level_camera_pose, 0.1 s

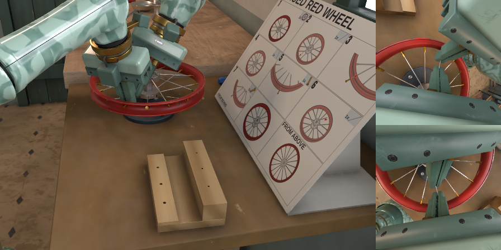R -107 332 667, 11 94 33, 95 0 -32, 2. L -95 325 702, -44 84 -30, -89 -40 20, 0. Base. Camera 406, 2 50 87, 100 -3 0
R473583417511594533595500468002 L476581425456584470411460520000 B500500500

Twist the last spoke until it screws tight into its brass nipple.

R473583416511594532595500468000 L476582425474590465405484528000
